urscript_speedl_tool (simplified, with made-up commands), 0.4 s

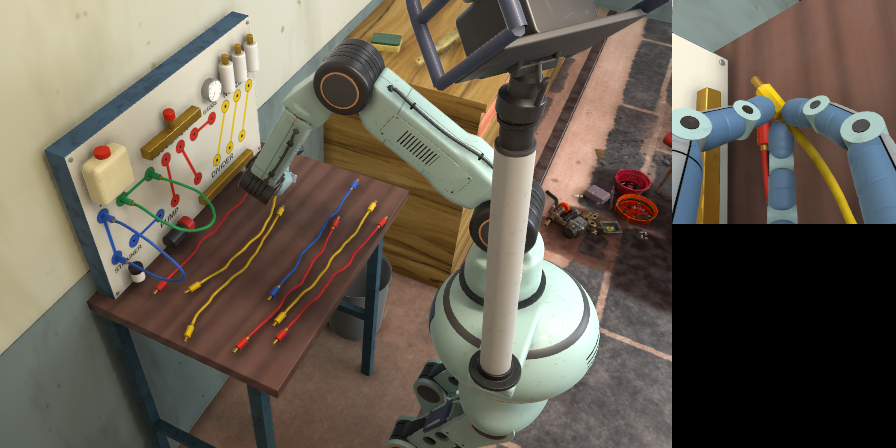R -137 1036 1247, 5 57 82, 25 78 -57, 7, tips 0 -16 147, 9 2 146, -9 3 145. Base. Camera 1948, 0 70 72, 100 -1 0

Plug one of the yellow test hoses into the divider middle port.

speedl(in_tool([-0.020, -0.043, -0.008, 0.37, -0.45, -0.92]), a=5)
rq_move(255)
set_thumb([0.000, 0.000, 0.000])
set_index([0.000, 0.000, 0.000])
set_middle([0.000, 0.000, 0.000])
set_base([0.000, 0.000, 0.000])
